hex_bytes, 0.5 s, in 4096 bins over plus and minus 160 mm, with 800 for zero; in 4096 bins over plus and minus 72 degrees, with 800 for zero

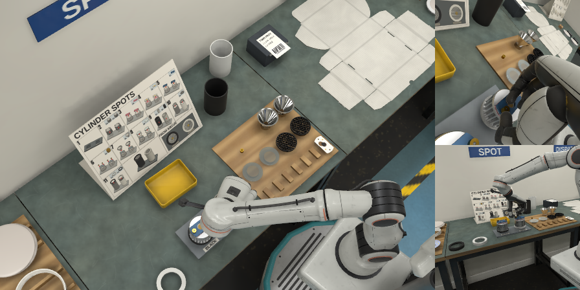R 93 1476 526, 1 100 -1, 42 0 91, 6, tips 24 47 154, 25 87 157, 9 62 105, -14 57 94, -30 56 85. Base. Camera 1566, 4 89 45, 100 -4 0

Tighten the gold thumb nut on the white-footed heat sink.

80D81A7FB8018072BAF53800800800800800800800800800800800800800800800800800800
